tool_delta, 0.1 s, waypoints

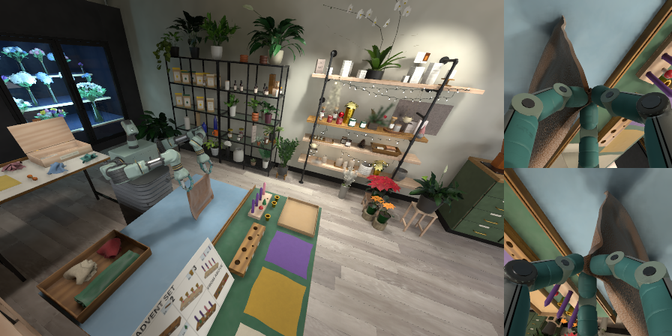R -367 777 979, 35 93 -14, -10 19 98, 6, tips 0 -12 144, 8 5 143, -10 5 144. L -279 776 1194, 35 93 -15, 76 -19 63, 4, tips 0 11 145, 8 -4 143, -9 -4 144. Base. Camera 1039, 3 51 86, 100 -6 0

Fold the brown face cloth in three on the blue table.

R532518513499501500494t500511495i488493492m513492491 L532481513500502500496t500488494i486508492m515508490
